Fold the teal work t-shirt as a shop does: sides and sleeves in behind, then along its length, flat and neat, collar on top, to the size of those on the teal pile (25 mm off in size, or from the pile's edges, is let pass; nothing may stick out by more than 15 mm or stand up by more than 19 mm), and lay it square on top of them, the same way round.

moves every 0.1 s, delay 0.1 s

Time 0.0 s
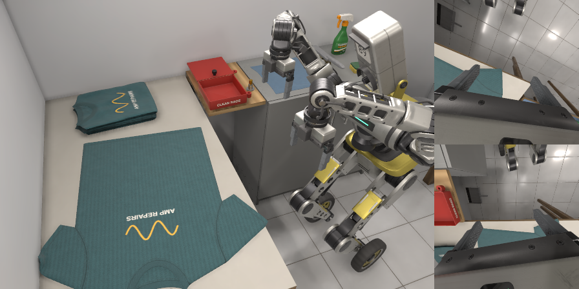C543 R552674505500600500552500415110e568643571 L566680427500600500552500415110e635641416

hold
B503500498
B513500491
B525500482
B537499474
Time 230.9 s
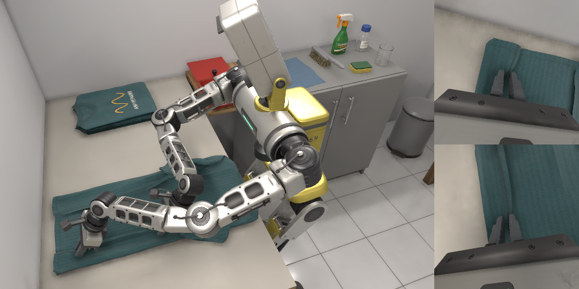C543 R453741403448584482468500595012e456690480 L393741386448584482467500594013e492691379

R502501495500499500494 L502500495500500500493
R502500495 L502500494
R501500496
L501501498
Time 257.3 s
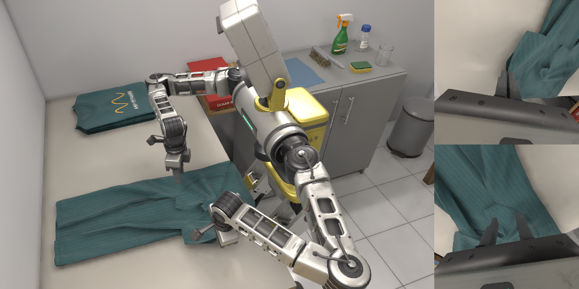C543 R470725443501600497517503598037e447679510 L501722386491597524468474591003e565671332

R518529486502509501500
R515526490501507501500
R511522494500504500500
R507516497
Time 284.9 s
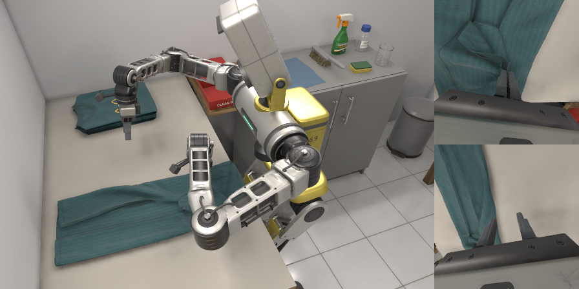C543 R421702476489597479468517593043e457669550 L484727447493598520468479592003e496676365

L517495508
L510505510
L504512510
L501512507
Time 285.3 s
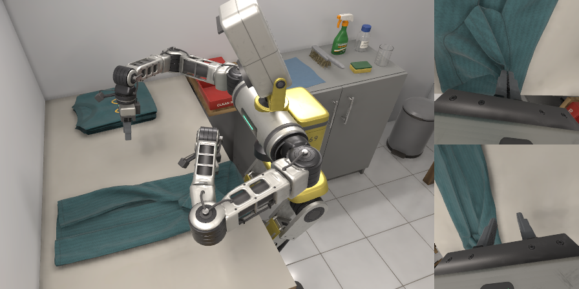C543 R421702476489597479468517593043e457669550 L490726451493598519468479592003e493677368

L499508504
hold
L500501500
hold
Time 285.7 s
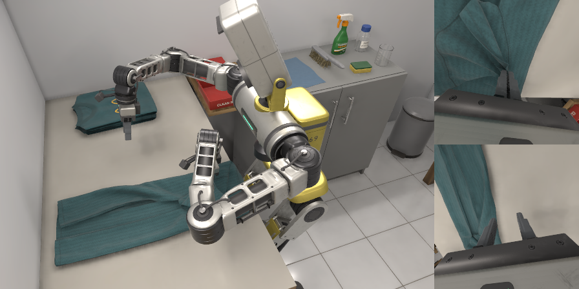C543 R421702476489597479468517593043e457669550 L490729452493598519468479592003e493678369

L500500500
hold
hold
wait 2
L494507502
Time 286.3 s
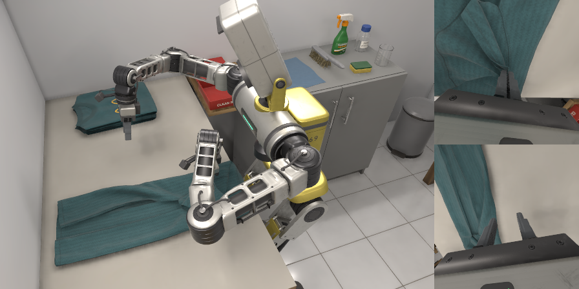C543 R421702476489597479468517593043e457669550 L490729452493598519468479592003e493678369

R499500499500500501500 L489514504
R498501498 L488516503
R497501496500500501500 L489514502500500500515
R496501495500501502500 L493507504
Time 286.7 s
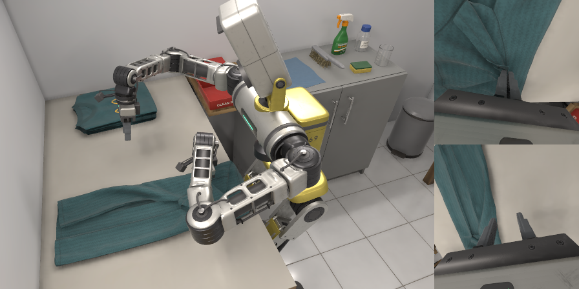C543 R420702476488597479467517593043e457669549 L486735453493598519468480592005e493681371

R495501495 L496501506500500501518
R495501493501500502500 L497498507
R494502492501500503500 L497496508500500500511
R493502490501500503500 L497490509
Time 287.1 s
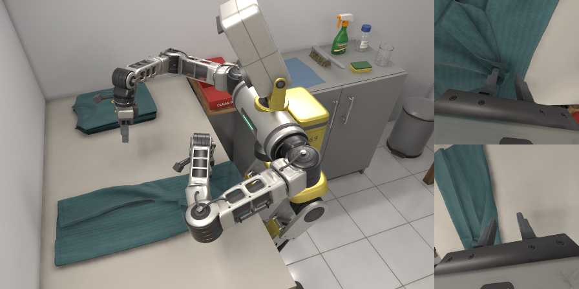C543 R418702473485597479467515593043e455669547 L484735456493598519468479592046e491681374

R492502489501500503500 L497485508
R492502488501501504500 L499487504
R492503487500501504500 L500490501
R492503486500500504500 L500488498
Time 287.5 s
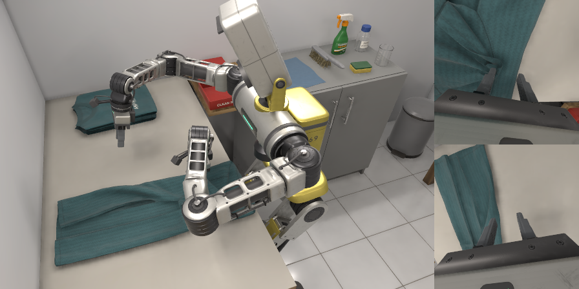C543 R415703468480596481468512594043e453669542 L483730459493598519468479592046e490679376

R493503486501500504500 L499483495
R494503486501500504500 L498478490499500500500
R494502486501500504500 L497475484
R494502486501501503500 L495474477498500499500
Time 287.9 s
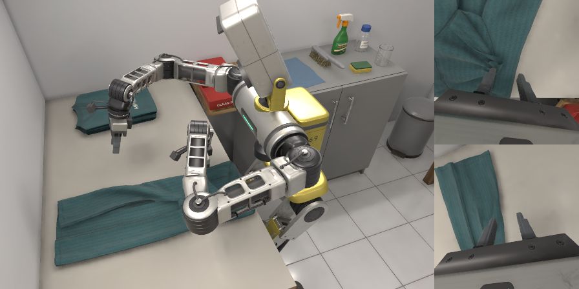C543 R411705462475595482467509594043e450669536 L482722455493598519468480593046e491673372

R494503485501501503500 L494476472497499499500
R494503485501500503500 L492479469496499500500
R495503485500500503500 L491482467496500500500
R496503485500500504500 L490485466496500500500
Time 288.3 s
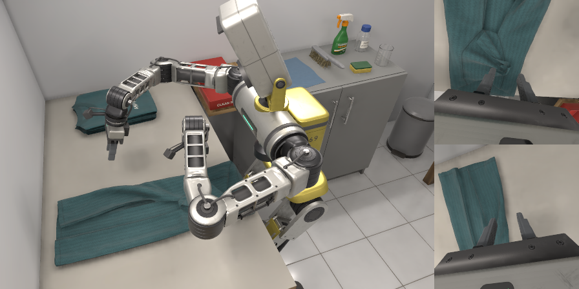C543 R409706455470594484467506594043e448669530 L479712443493599514467485593046e496667363

R496503486501500504500 L488488465496500501500
R496503485501500503500 L487490465496500501500
R496503485501500503500 L486491465496500501500
R497503486 L485493465495499501500
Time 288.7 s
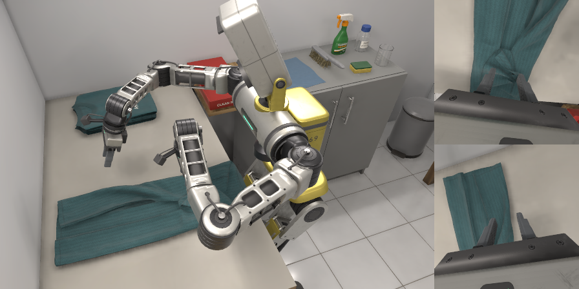C543 R407707448465593485467503594043e447669524 L473706427492599508467489594046e503665355

R497502487500500502500 L483495465495499502497
R497502487500500503500 L482497465495500503500
R497502489 L481497466495500503500
R499502491501500501500 L481498469496500503500
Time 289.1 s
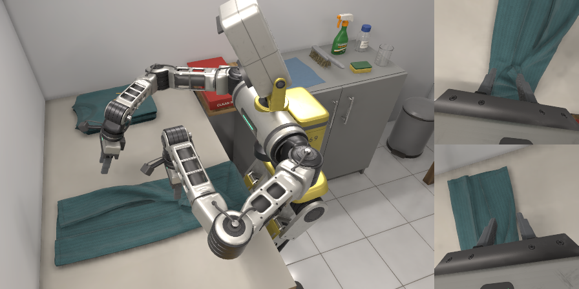C543 R405708443462591485467501594043e446670518 L466704412489599501467495594043e509664350

R499502493501500501500 L481500473496500503500
R499501494500500502500 L484501479496500503500
R499501495 L487501484497500502500
R500501497 L491501489498500502500
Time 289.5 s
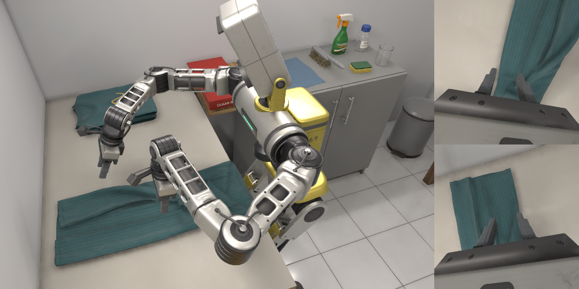C543 R405709440460591486467500594043e446670516 L458704401485599496467499595043e511664348

R500501498 L495501494
L498500498
hold
hold
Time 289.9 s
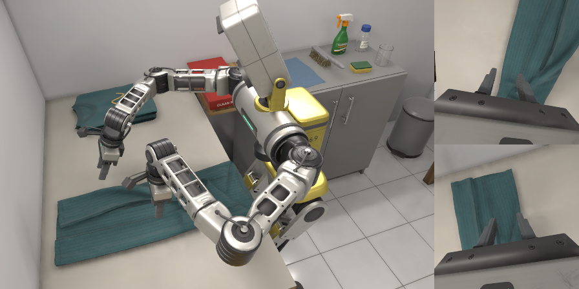C543 R405709439460591486467500594043e446670515 L456704398484599495467500595043e511664347

L500500500
hold
L501501501500499500500
R502501499501500499500 L503501503500498500500
R505504498502500496500 L508503506500497499494e499498501
R508506496502500494500 L513505510501495497500e498497502
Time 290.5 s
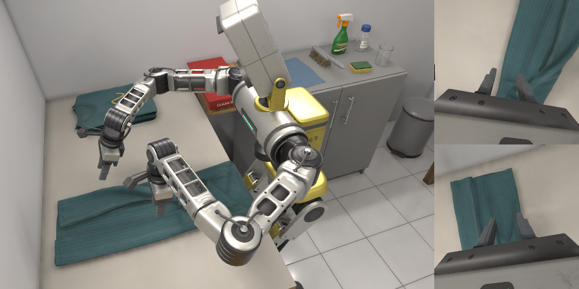C543 R406710438463592487467500594043e446670514 L458705400484599494465500594039e511663348

R510509495502500493500 L517507515502493496492
R512511495503500492500 L520509518502492496500
R513511495503500491500 L521510519502491496493
R513512495503500491500 L521511520502491496500
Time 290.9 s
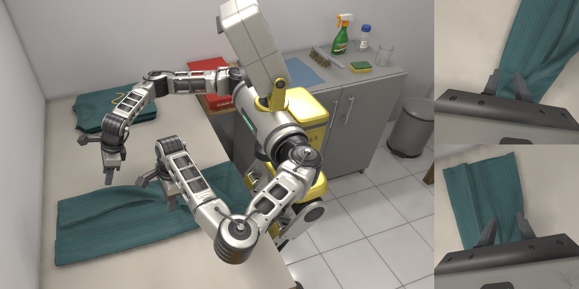C543 R411714436474596491467500594043e446671510 L466709407491599495454500589024e509664349

R512513495503500492500 L520511521502491496494
R512514495503500492500 L519511522503491496500
R512513496503500492500 L518510521503491496495
R511511496503500493500 L516508518502492497500
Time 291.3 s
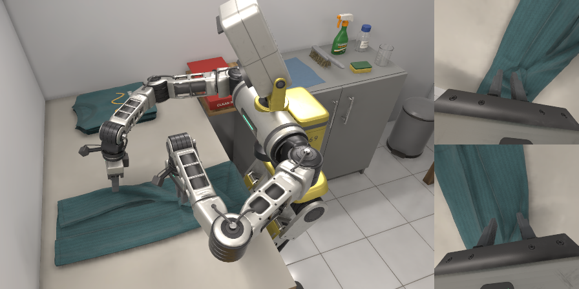C543 R416720434487599495467500594043e446674505 L475713416497600498442500581013e506667352

R507508497502500495500 L512507514502495497500
R505505498 L507505509502497498500
R502503500500500499500 L504502505501498499500
hold
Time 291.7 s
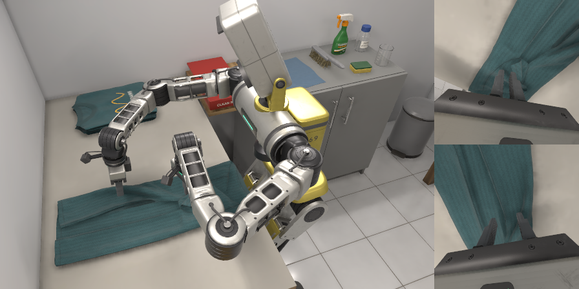C543 R419723433491600497467500594043e447675503 L479715421500600500437500577013e504668354

R500500500 L500500500500500500503
hold
L500500500500500500495
hold
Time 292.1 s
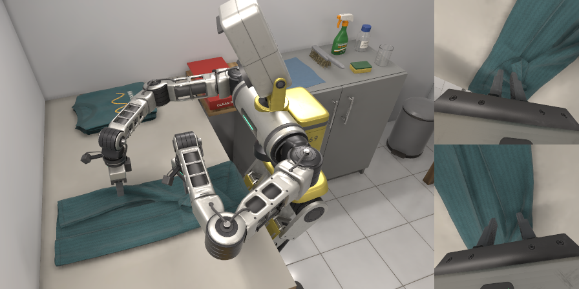C543 R419723433492600497467500594043e447675503 L479715421500600500437500577016e504668354

hold
hold
R502503501500500500493 L500501500500499500500
R504506502500500500477 L500503501500498500500
R506512503 L501505502500496500500
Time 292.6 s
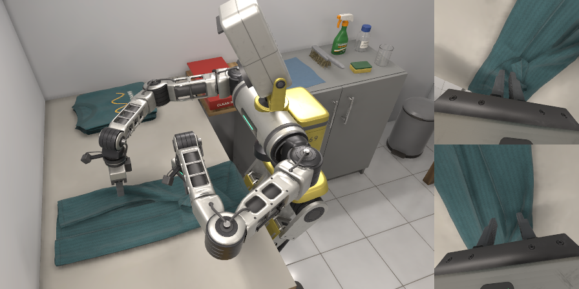C543 R419724433491600497467500594022e447676504 L479716421500600500436500577011e504669354

R509518504500500500488 L502507502500494500497
R510525504 L503509503500492500500
R508528504500500500494 L504512504500491500500
R506527503 L504515504500489500500
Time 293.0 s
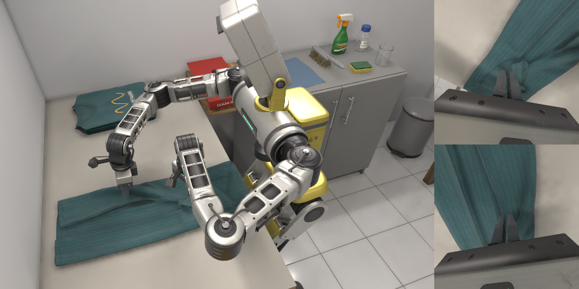C543 R423733435491600497467500594000e447681506 L480719422500600500428500570006e503671354

R504523502 L503517503500487500494
R502516501 L503518503500487500500
R501509500 L503519502500488500500
R501504497 L502519502500490500500
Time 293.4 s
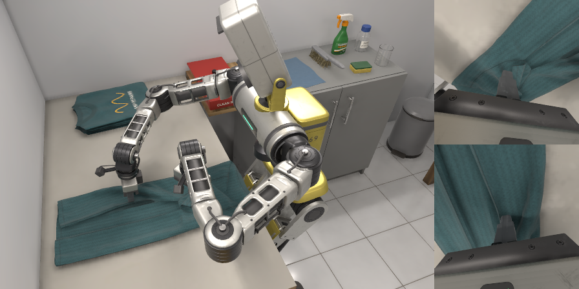C543 R424741436491600497467500594000e448684507 L481727424500600500417500555000e503675355

R502502494 L501518501500492500500
R503500492 L500516501500494500500
R504500491 L500514500500496500500
R504500490 L501511500500498500500
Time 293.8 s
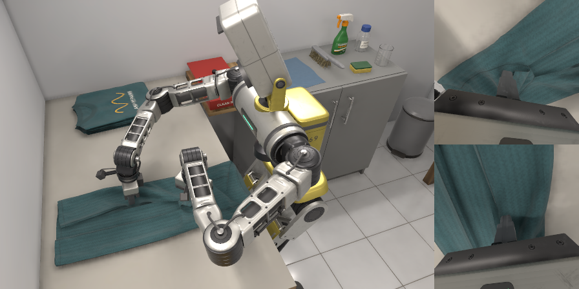C543 R425742433491600497467500594000e448685504 L482735424500600500411500545000e504680355

R504498491 L500508500
R502492495 L500506500500499500500
R499484498 L499504500
R491473501499500502500 L496502502
